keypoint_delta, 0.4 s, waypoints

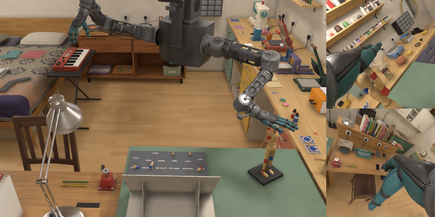R -482 577 1741, 0 100 0, -52 0 -85, 96, tips 15 -12 123, 21 106 124, 4 106 125, -13 107 122. L 540 878 1189, 42 89 -19, -76 46 46, 29, tips 56 -104 74, 27 -143 96, 4 -153 102, -17 -145 98. Base. Camera 1186, 0 52 85, 100 0 0

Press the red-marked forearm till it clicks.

R500499500t500500500i500500500 L479474489504498499498502503t500500500i500500500m500500500r500501501 B500500500
